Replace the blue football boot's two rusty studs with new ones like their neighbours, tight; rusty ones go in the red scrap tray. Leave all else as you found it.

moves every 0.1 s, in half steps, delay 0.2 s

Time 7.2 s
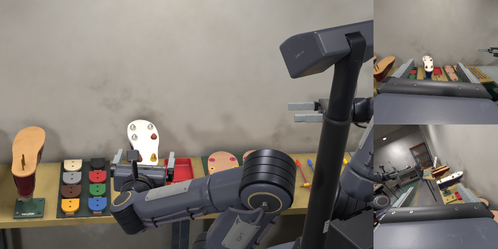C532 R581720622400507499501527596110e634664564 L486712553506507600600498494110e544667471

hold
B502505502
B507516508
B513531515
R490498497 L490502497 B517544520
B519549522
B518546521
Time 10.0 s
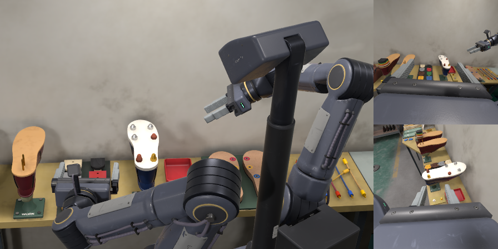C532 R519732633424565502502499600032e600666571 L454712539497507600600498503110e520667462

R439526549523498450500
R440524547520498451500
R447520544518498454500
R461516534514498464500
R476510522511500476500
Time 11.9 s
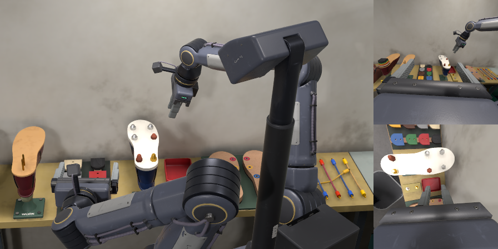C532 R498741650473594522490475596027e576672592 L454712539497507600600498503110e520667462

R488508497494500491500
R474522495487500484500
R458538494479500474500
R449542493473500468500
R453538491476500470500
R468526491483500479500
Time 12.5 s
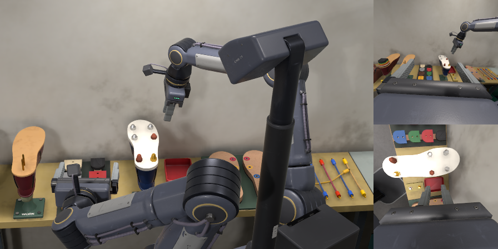C532 R490747649490599508487491599027e559680600 L454712539497507600600498503110e520667462

R487512494492500490500
hold
R503498499
R502498501500500500500
R500498500
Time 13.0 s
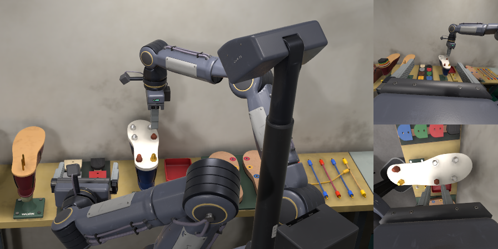C532 R485751648500600500487500599027e549687603 L454712539497507600600498503110e520667462

hold
hold
hold
R502514501
R501530503
R502544501
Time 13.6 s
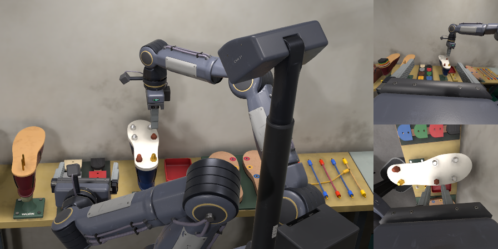C532 R485751649500600500487500599027e549687604 L454712539497507600600498503110e520667462

R502548501
R501540498
R501526498
R501512498
hold
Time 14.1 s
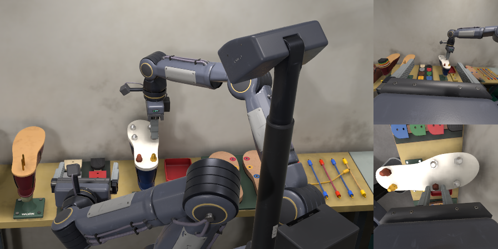C532 R485762649500600500487500599027e548689605 L454712539497507600600498503110e520667462

hold
R501498498500502500473
hold
hold
hold
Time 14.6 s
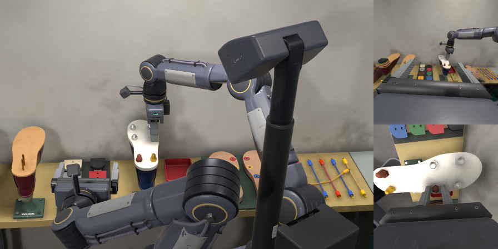C532 R485763649500600500488500599027e548689605 L454712539497507600600498503110e520667462

hold
hold
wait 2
R501496498500452500500e510506511
R501496498500404500500
R501494498500384500500
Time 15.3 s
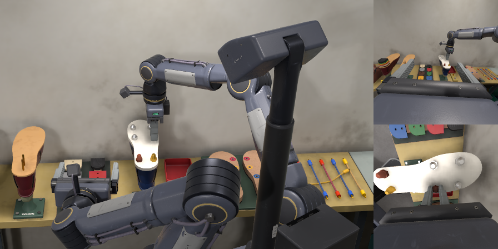C532 R485763649500600500475500597015e549690606 L454712539497507600600498503110e520667462

R501492498502386501500
R501492498500386500500
R501490498500382500500e512514518
R501490498499384502500e512516518
R501490498499384502500e512514515
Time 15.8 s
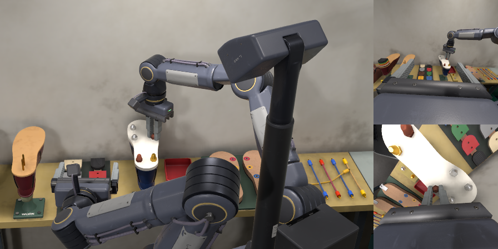C532 R485763649501600500407501536015e552693610 L454712539497507600600498503110e520667462

R501490498500382500500e508512513
R501490498500382500500e508512513
R501490498500384500500e507512512
R501490498500382500500e507514512
R501490498500384500500e507514512
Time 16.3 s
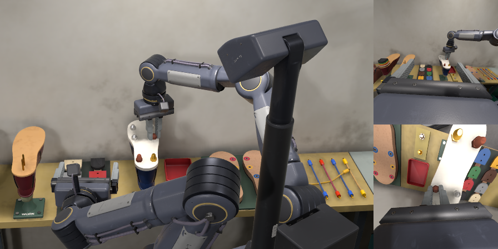C532 R485763649500600500430500428015e555696614 L454712539497507600600498503110e520667462

R501490498500386500500
R501490498500382500500
R501490498500384500500
R501490498500382500500
R501490498500382500500e506520513
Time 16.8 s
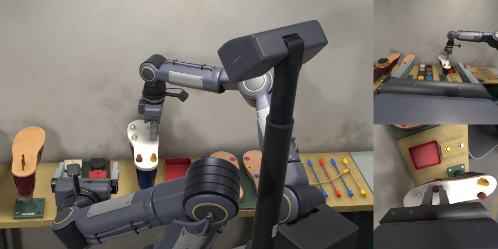C532 R485763649500600500517500401015e556699617 L454712539497507600600498503110e520667462

R501490498500382500500
R501490498499382502500
R501492498500384500500
R501492498502382501500
R501492498500384500500
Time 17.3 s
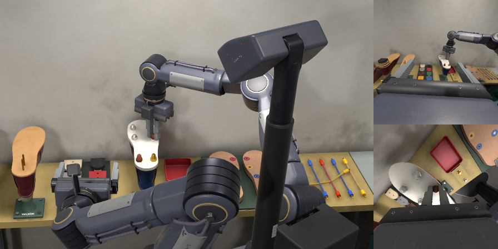C532 R485763649500600500597500478015e557704620 L454712539497507600600498503110e520667462

R501492498500392500500e501516510
R501492498500432500500
R501492498499474502500
hold
hold
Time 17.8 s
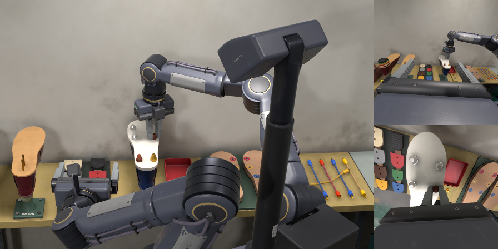C532 R485763649500600500588500548015e558706622 L454712539497507600600498503110e520667462

R501492498500500500512
hold
hold
hold
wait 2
R501502498500508500500
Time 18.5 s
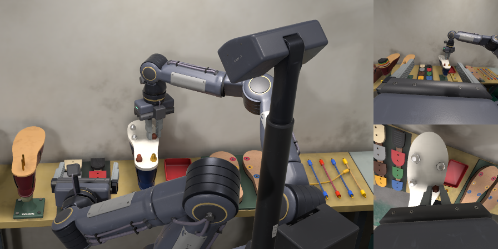C532 R485762649500600500587500549027e558706622 L454712539497507600600498503110e520667462

R501500498500550500500
R501500498500594500500
R501500498500616500500
R501500498500618500500e496490492
R502498497500618500500
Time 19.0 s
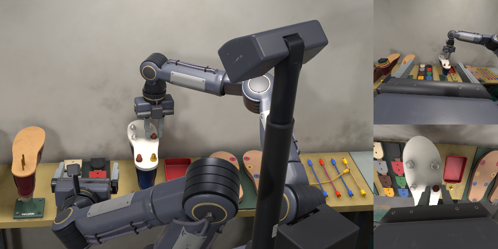C532 R485762649500600500600500506027e558704620 L454712539497507600600498503110e520667462

R503498499500620500500
R501498498500620500500
R501500498500620500500e494490491
R501498498500618500500
R503498499500622500500
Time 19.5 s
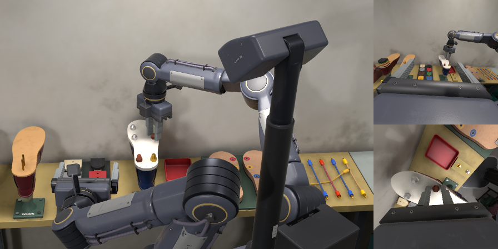C532 R485762649500600500552500415027e556700617 L454712539497507600600498503110e520667462

R501498498500620500500
R502500497500620500500
R501498498500622500500e494490491
R501496498500622500500
R501498498500620500500
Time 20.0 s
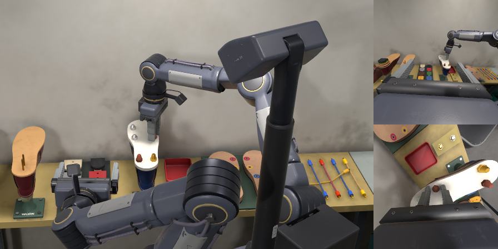C532 R485762649500600500439500421027e555696614 L454712539497507600600498503110e520667462

R501498498500620500500
R501498498500620500500
R501498498502620501500e493490488
R501498498502620501500
R503498499500622500500
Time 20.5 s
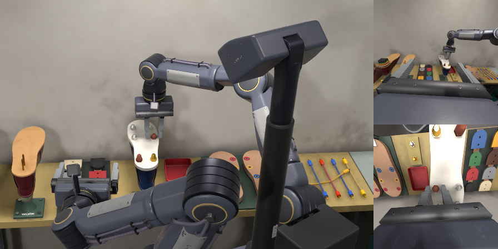C532 R485762649500600500401500517027e552693611 L454712539497507600600498503110e520667462

R501498498499618502500
R501498498500620500500
R501498498500618500500
R501498498500614500473e490492489
R501498498502572501500
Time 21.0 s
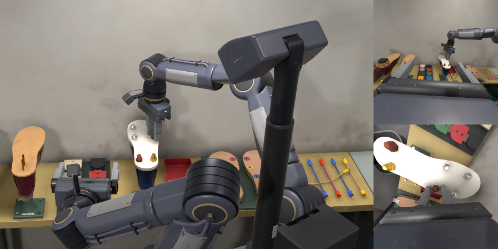C532 R485762649500600500470500595027e549690606 L454712539497507600600498503110e520667462

R503500499
R501500498500504500500
hold
hold
R503498499500490500500
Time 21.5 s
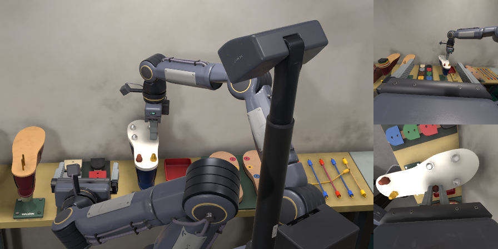C532 R485762649500600500502500600015e548689605 L454712539497507600600498503110e520667462

R503498499500450500500
R503496499500406500500
R503496499500384500500
R503494499500380500500
R503492499500378500500e512514518
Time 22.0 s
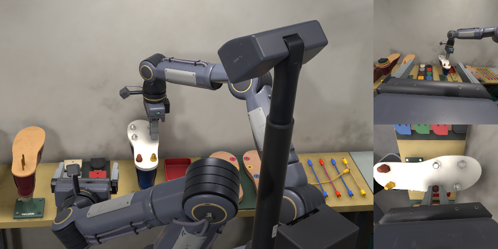C532 R485762649500600500458500591015e550690607 L454712539497507600600498503110e520667462

R501492498500378500500e514516519
R501492498500380500500
R501492498500380500500
R500492500500380500500
R500492500502380501500
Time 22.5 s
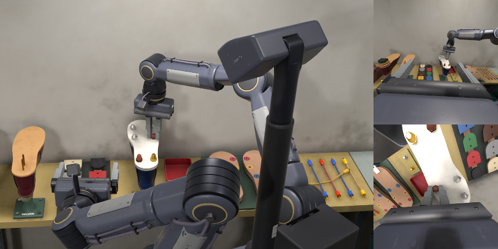C532 R485762649500600500400500503015e553694611 L454712539497507600600498503110e520667462

R500492500502378501500e511516517
R500492500500380500500
R500492500500380500500
R500492500501380503500
R500492500502380501500
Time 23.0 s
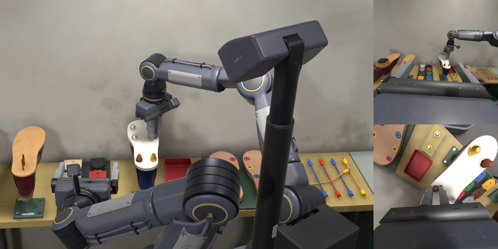C532 R485762649501600500452500412015e555697615 L454712539497507600600498503110e520667462

R501492498500378500500
R499492497500378500500e506518513
R499492497500380500500e506520513
R499492497499380502500e504518512
R499492497499378502500e503514509
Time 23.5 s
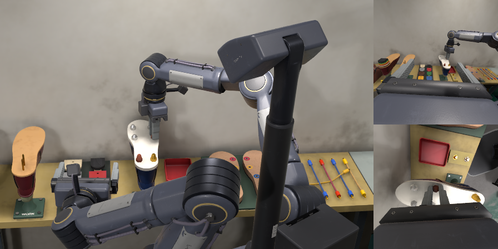C532 R485762649501600500556500417015e557701618 L454712539497507600600498503110e520667462

R499492497502376501500e503514509
R499492497500378500500
R501492498500378500500
R501492498499388502500
R501492498499428502500
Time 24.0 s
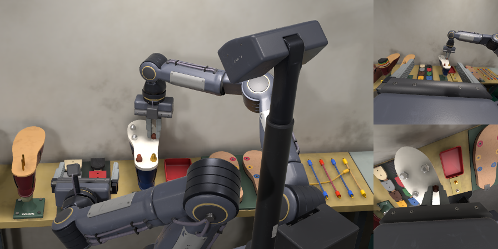C532 R485762649501600500599499513015e558705621 L454712539497507600600498503110e520667462

R502492497500472500500
hold
hold
R502492497500500500512
hold
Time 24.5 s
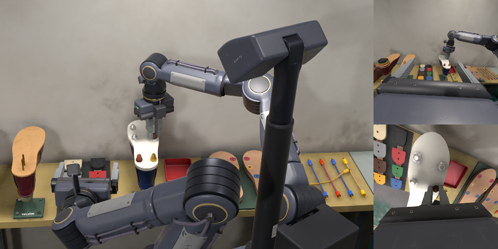C532 R485762649500600500584500554015e558706621 L454712539497507600600498503110e520667462

hold
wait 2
R500502500
R500504500500526500500
R501502498500574500500e498498499
R502500497500606500500
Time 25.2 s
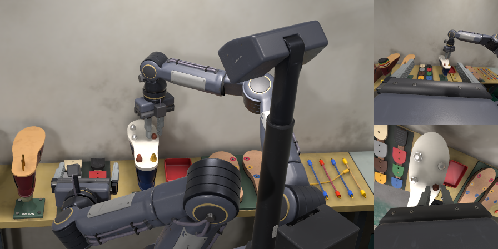C532 R485761649500600500585500552027e558705621 L454712539497507600600498503110e520667462

R503502499500618500500
R501502498500622500500
R501500498500620500500e496490492
R501500498500620500500
R503500499500620500500
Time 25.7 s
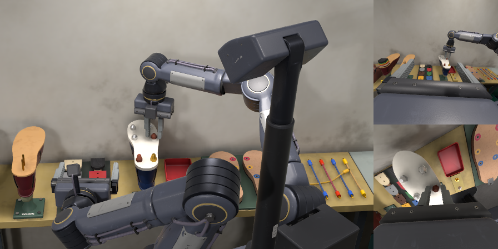C532 R485762649500600500591500458027e557702619 L454712539497507600600498503110e520667462

R501498498500620500500
R501498498500618500500
R501498498500620500500e494488491
R501498498500620500500
R501498498500620500500
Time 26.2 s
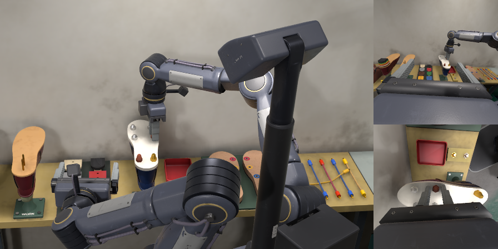C532 R485762649500600500505500400027e556698616 L454712539497507600600498503110e520667462

R501498498500620500500
R501498498500620500500e493490488
R503498499500620500500
R501498498500620500500
R501498498500622500500
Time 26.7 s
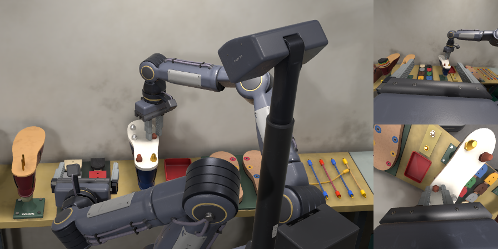C532 R485762649500600500409500459027e554695613 L454712539497507600600498503110e520667462

R501498498502620501500e492490487
R503498499502622501500
R501498498500620500500
R501498498500618500500
R501498498500618500500
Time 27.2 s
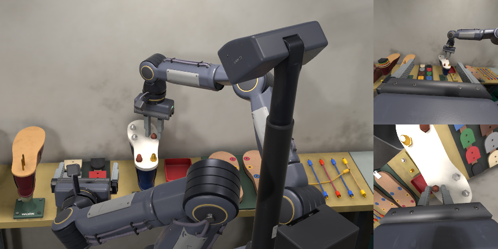C532 R485762649500600500422500562027e551691609 L454712539497507600600498503110e520667462

R501498498500618500500e490492489
R501498498500594500473
R501500498500548500500
hold
R503498499
